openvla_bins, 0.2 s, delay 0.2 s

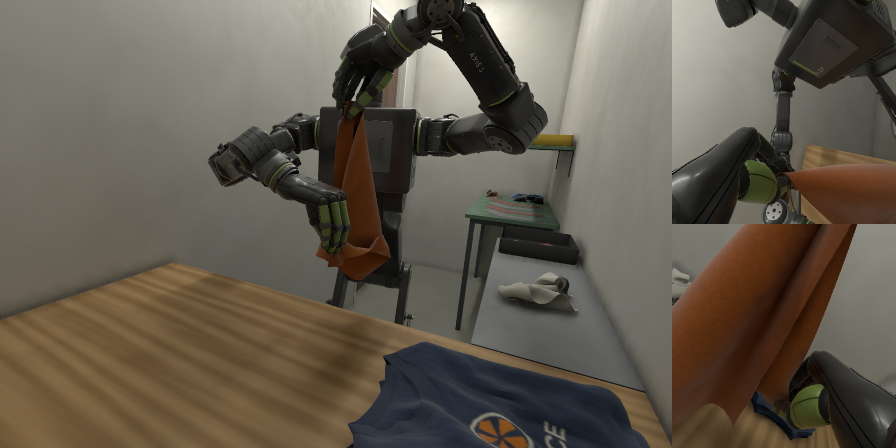R -1 35 611, 24 96 11, 89 -18 -41, 0, tips 15 39 125, 22 50 126, 3 49 126, -13 47 122, -28 49 109. L 30 -211 656, -51 83 22, 36 44 -83, 0, tips 13 -41 124, 22 -48 125, 5 -50 127, -12 -47 121, -28 -49 110. Base. Camera 405, 4 -97 -23

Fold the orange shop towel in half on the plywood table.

118 127 125 129 141 130 1 128 128 128 128 128 128 128 128 128 128 128 128 128 128 128 129 131 124 131 115 123 0 128 128 128 128 128 128 128 128 128 128 128 128 128 128 128 128 128 128
